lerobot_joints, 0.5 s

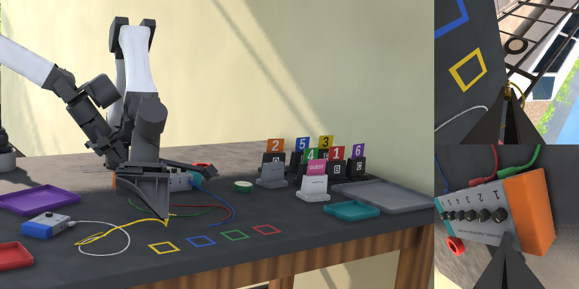R joints 74 41 77 25 84 -101, 248 265 51, 6 61 -79, -2 -79 -61, 0. L joints 11 23 113 -8 81 -98, 591 211 63, 73 -31 -61, 55 -25 79, 7. Camera 1516 -207 434, -85 47 -22, 47 88 8
{"right_j1.pos": 74.0, "right_j2.pos": 41.0, "right_j3.pos": 76.9, "right_j4.pos": 25.0, "right_j5.pos": 84.0, "right_j6.pos": -101.4, "right_grip.pos": 0, "left_j1.pos": 11.2, "left_j2.pos": 23.5, "left_j3.pos": 112.8, "left_j4.pos": -8.3, "left_j5.pos": 80.7, "left_j6.pos": -97.9, "left_grip.pos": 9}

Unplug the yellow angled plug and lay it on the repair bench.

{"right_j1.pos": 74.0, "right_j2.pos": 41.0, "right_j3.pos": 76.9, "right_j4.pos": 25.0, "right_j5.pos": 84.0, "right_j6.pos": -101.4, "right_grip.pos": 0, "left_j1.pos": 11.2, "left_j2.pos": 27.4, "left_j3.pos": 114.6, "left_j4.pos": -13.6, "left_j5.pos": 80.7, "left_j6.pos": -97.8, "left_grip.pos": 3}
